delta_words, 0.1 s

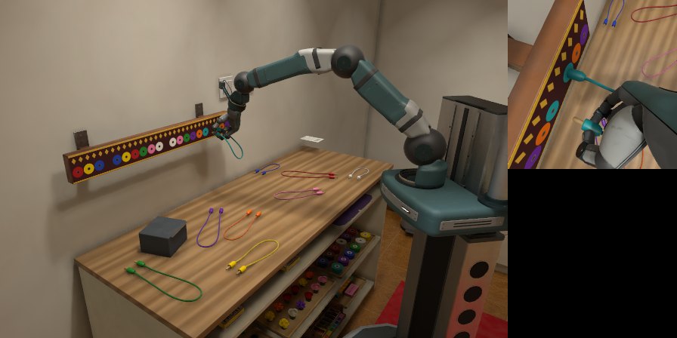R -145 403 1347, -76 62 -20, 44 71 54, 3, tips 19 33 106, 18 58 108, 7 45 63. Base. Camera 1506, 0 37 93, 100 0 0

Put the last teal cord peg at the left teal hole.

R left 22 down 4 away 13 tipnear 1 cw 3 close 3t500510495i503489494m500500500 B500500500
